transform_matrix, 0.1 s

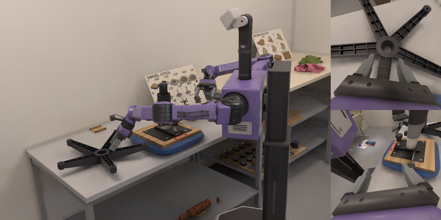R 331 -315 897, -1 88 -48, 100 0 0, 88. L 682 205 785, 56 25 -79, 41 -91 1, 64. Base. Camera -206 1754 1600, 33 -88 -34, -94 -34 -6
right matrix: 0.001 1.000 -0.006 0.331 0.479 0.004 0.878 -0.315 0.878 -0.004 -0.479 0.897; gripper: 0.088
left matrix: 0.717 0.413 0.562 0.682 0.329 -0.911 0.250 0.205 0.615 0.006 -0.788 0.785; gripper: 0.064
base: 0.000 0.000 0.000

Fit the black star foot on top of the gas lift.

right matrix: 0.002 1.000 -0.006 0.331 0.479 0.004 0.878 -0.315 0.878 -0.004 -0.479 0.897
left matrix: 0.715 0.412 0.565 0.682 0.323 -0.911 0.257 0.204 0.620 -0.001 -0.784 0.755
